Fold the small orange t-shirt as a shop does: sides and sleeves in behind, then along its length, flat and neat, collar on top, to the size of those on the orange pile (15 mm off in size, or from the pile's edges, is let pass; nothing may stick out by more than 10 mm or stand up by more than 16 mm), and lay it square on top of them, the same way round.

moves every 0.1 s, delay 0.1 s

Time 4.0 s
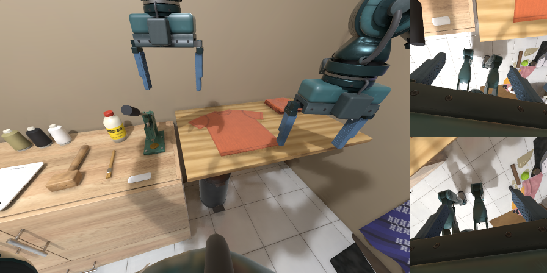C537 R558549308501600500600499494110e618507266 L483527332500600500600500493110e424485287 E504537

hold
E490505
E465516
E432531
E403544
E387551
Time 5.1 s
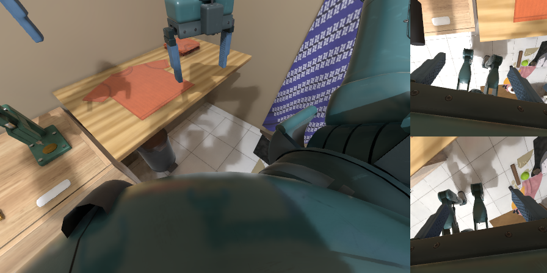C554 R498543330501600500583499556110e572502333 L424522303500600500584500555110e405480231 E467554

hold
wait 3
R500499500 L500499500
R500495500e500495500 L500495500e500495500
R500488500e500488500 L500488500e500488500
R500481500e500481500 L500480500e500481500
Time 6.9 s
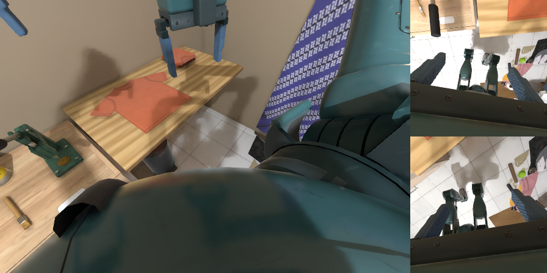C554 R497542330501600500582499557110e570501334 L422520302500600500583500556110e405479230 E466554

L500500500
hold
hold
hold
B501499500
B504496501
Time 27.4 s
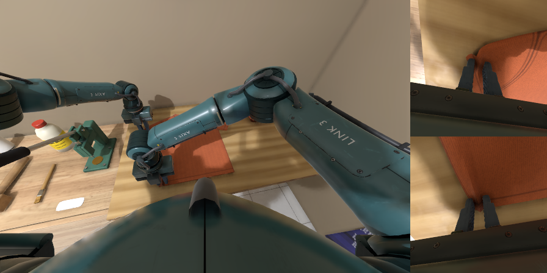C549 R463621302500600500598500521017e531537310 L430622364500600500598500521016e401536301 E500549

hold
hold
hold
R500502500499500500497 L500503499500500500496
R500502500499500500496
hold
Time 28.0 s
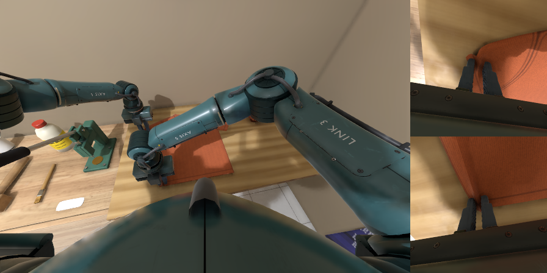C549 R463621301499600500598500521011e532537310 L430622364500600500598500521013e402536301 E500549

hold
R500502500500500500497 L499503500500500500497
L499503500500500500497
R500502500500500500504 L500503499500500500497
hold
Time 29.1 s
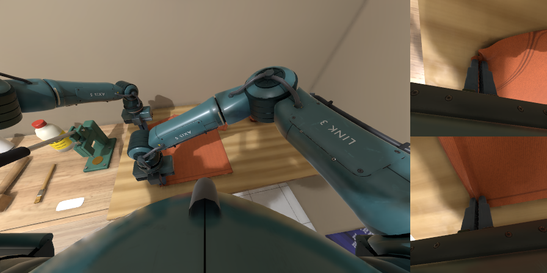C549 R463621302499600500598501521004e532537310 L430622364500600501598500521004e401536301 E500549

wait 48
R499501499 L500499499
R499500499 L500495499
R498497499499500501500 L500488500500500499500
R498494498 L501481500500500498500
R498492498500500502500 L501478499500500498500
R498492498500500502500 L500477498500500498500
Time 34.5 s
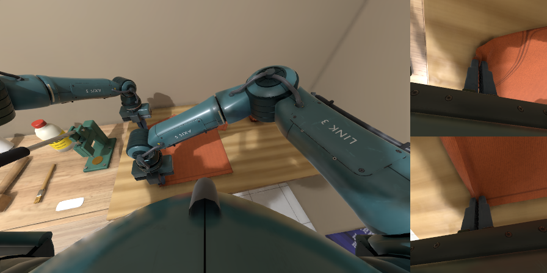C549 R462619301499600499598502521004e532537310 L430617363501600501598498521004e400533300 E500549

R496491498499500503500 L500477499500500498500
R495490498499500504500 L501478499500500497500
R493488498499500506500 L501478498501500497500
R492487497499500507500 L500477498501500497500
R491486496498500507500 L500476498501500496500
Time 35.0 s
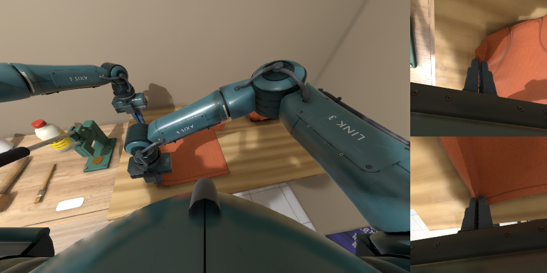C549 R460614300492600498597509521004e535535310 L431605362506600501598494521004e396528296 E500549

R490485496498500508500 L500475498501500496500
R490483496498500508500 L500475497500500496500
R491482496498500508500 L501474497500500496500e496489494
R492481496498500508500 L500474498500500496500
R492480496498500508500 L499473498501500496500
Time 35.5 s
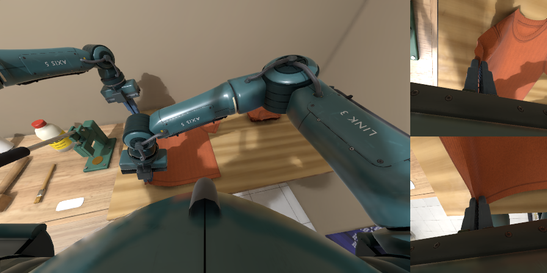C549 R455605298477597495595523520004e539533312 L431591361513599503597487521004e392523292 E500549

R492477497498500508500 L499473498501500496500
R493476497498500508500 L499473497501500496500
R493474496498500508500 L499471498501500495500
R493473496498500509500 L499471498501500495500
R493472497498500509500 L498471498501500495500
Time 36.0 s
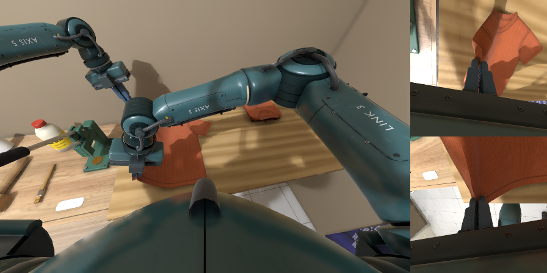C549 R451593296463593492591537519003e544530312 L430576360521598505595478520004e389519288 E500549

R493471497498500508500 L498471497501500495500
R493471497499500508500 L498471498501500495500e498490493
R494471497499500508500 L498471497500500495500
R495471497498500508500 L499471497500500496500
R495472497498500508500 L499472498501500496500
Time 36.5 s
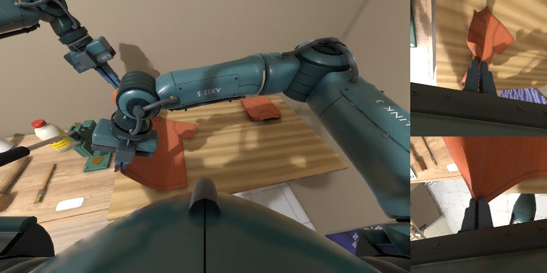C549 R447577294450586490584552518003e549527313 L429560359530595506593469520004e388515285 E500549

R495472497498500508500 L498472498501500496500
R495471497498500508500e506492499 L498470498501500496500
R495469497498500508500e507491499 L499469497501500496500
R496467497498500509500e507496500 L499467497501500496500
R496466497498500509500 L499466497501500495500
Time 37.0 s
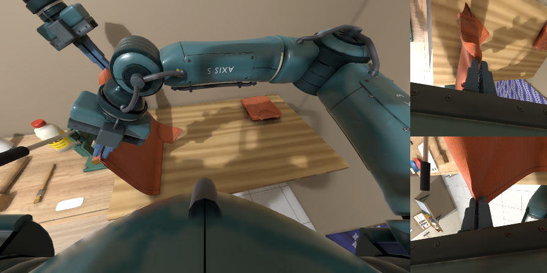C549 R445561292438577487575564516003e553524313 L428543357537593508590462520004e388511283 E500549

R496467497498500509500 L499466497501500495500
R496467497498500508500 L499467497500500496500
R496468497499500508500 L499468498500500497500
R496470497499500508500 L499470498501500497500
R496472497498500507500 L499473497501500497500
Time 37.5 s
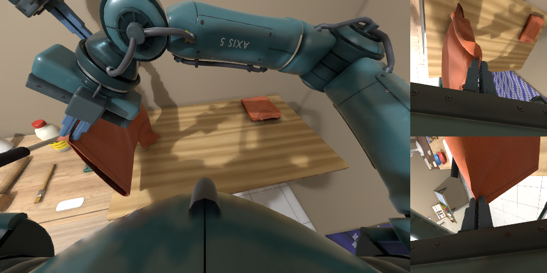C549 R443543290426566485564575514003e555522312 L427525356544589509587455519004e391506283 E500549

R497476498498500506500 L498477498501500497500
R498481498499500505500 L499481499500500497500e508491501
R499487499500500504500 L500487499500500498500
R499492500 L500492499
R499496500 L500496500
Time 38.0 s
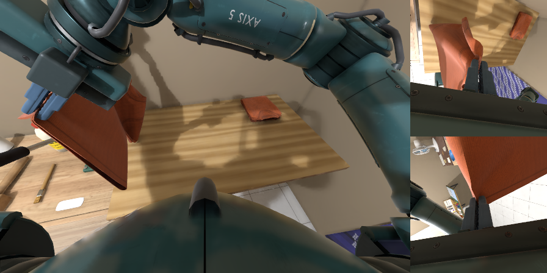C549 R441531289420558483557582512003e556521312 L427513355549587510585450519004e394502284 E500549

hold
hold
hold
hold
hold
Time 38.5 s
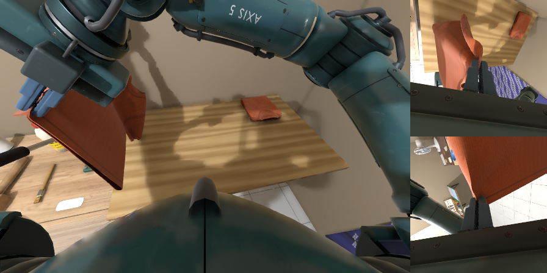C549 R441530289420557483556582512003e556520312 L427512355549587510585450519004e395501284 E500549

hold
hold
hold
hold
hold
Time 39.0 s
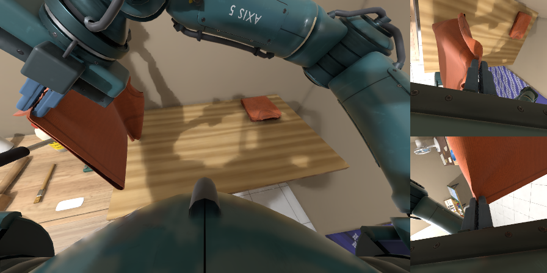C549 R441530289420558483556582512003e556520312 L427512355549587510585450519004e395501284 E500549

hold
hold
hold
hold
hold
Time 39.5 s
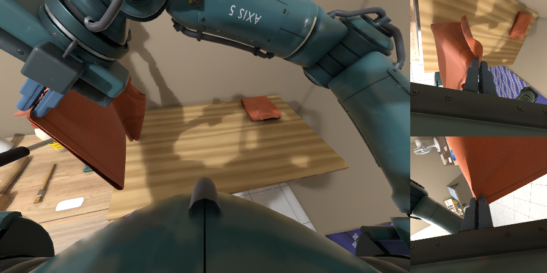C549 R441530289420558483556582512003e556520312 L427512355549587510585450519004e395501284 E500549

hold
hold
hold
hold
hold
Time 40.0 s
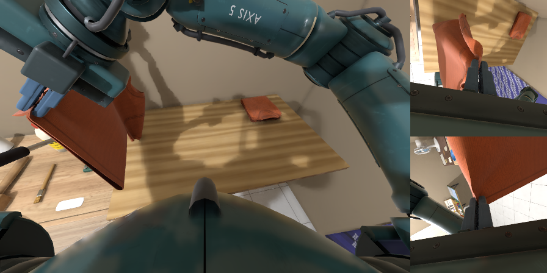C549 R441530289420558483556582512003e556520312 L427512355549587510585450519004e395501284 E500549

hold
hold
hold
hold
hold
R502501500 L502501500
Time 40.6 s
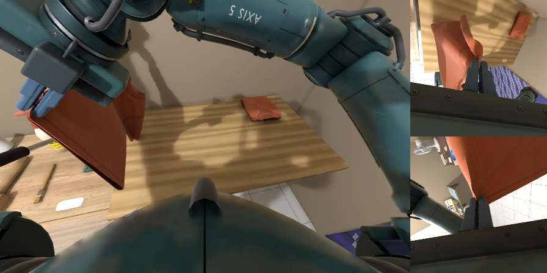C549 R441530289420558483556582512003e556520312 L427512355549587510585450519004e395501284 E500549

R504502501 L504503501
R507504501500500499500 L507505502
R509506502500500498500 L509506502
R511508502500500498500 L512507502
R513509502500500498500 L514509503
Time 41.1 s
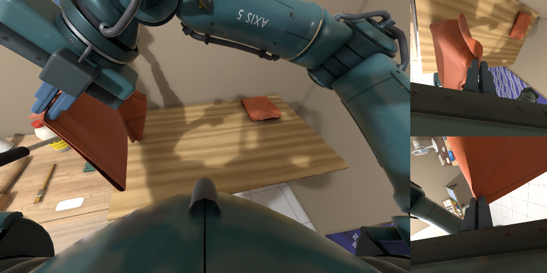C549 R444532290421559483558581512003e558521312 L430515356549587510585450519004e394502284 E500549

R515510503500500497500 L516510503
R516510503501499497500 L516510504
R515510503501499497500 L516510504
R515510503500500497500 L516510504
R515510503500500497500 L515510503
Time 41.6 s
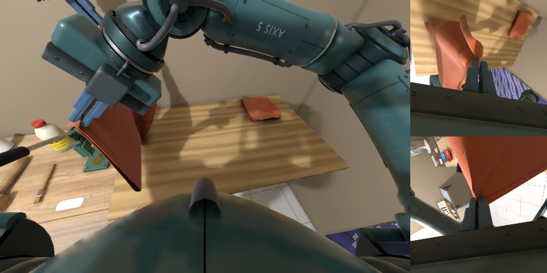C549 R452537291424563484562577514003e565523312 L439520358549587510585450519004e395504286 E500549

R514510503501500496500e512497498 L515510503
R515510503501500496500e512498498 L516510504
R516510503501500496500 L517510504
R516511504501500496500 L518511504
R517512504501500495500 L518511504e505500503
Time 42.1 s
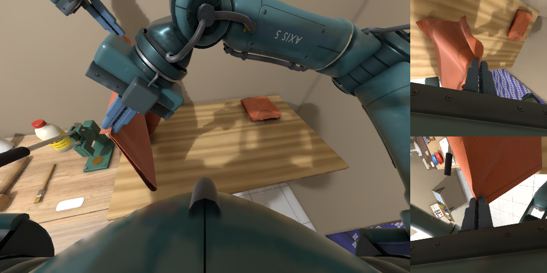C549 R461543293429569485567573515003e571524312 L448526360549587510585450519004e396505288 E500549

R517512503501500495500 L518512504
R517512503501500495500 L519511504
R517512503501500495500 L519512504
R517512504501500495500 L518512504
R517513504501500495500 L518512504
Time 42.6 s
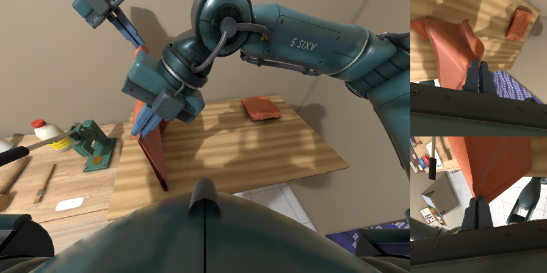C549 R470549295435575486573566516003e578525311 L458532362549587510585450519004e399506291 E500549

R517513504501500495500 L518512504
R518513504501500494500 L518513504
R518514504501500494500 L519514504
R519515504501500495500 L520515505501500499500
R520516504501500495500 L521515505e508502507
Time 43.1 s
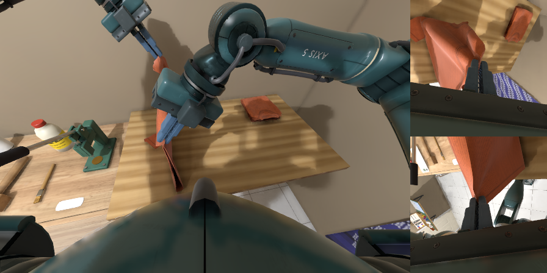C549 R480557297443581488579558517003e584527309 L468540364549587510585450519004e403508295 E500549

R521517504501500494500 L522516505e510502507
R521517504501500494500 L522517504500500499500e510504508
R521517504501500494500 L521517505
R520517504501500494500 L520516505501500499500
R518515504501500495500e512499494 L519515504501500499500
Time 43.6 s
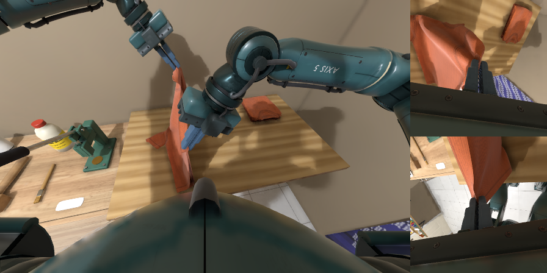C549 R491566299451587489585550518003e591530306 L480549367550586511584449518004e408510299 E500549

R517514504501500495500e510500495 L517514503
R514512503501500496500e508502496 L515512503500500499500
R512510502501500497500 L513509503
R508507502501500497500 L509507502
R505504501 L505504502
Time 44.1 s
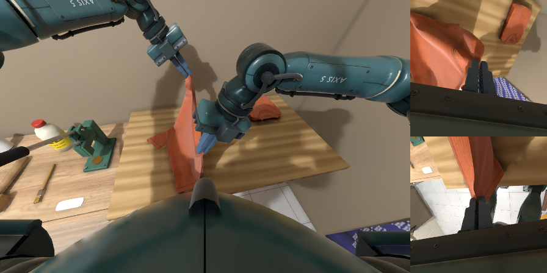C549 R499573301457590491588543519003e597531303 L488555368551585511583447518004e413513303 E500549

R502502500
R501501500
L500500500
hold
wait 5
R497497500500500501500 L497498500
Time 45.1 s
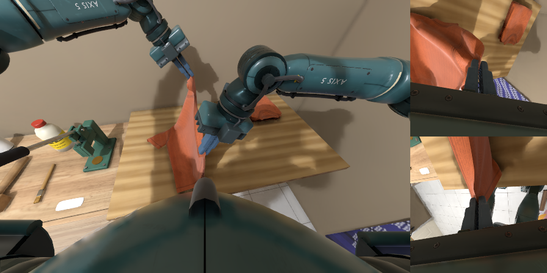C549 R500573302458591491589543519003e597531303 L489556368551585511583447518004e414513303 E500549

R493493499500500502500 L494495499
R488488498499500503500 L488490499
R483483498499500505500 L483487499
R479478497499500507500 L479484498
R476474497498500508500 L476482498500500501500
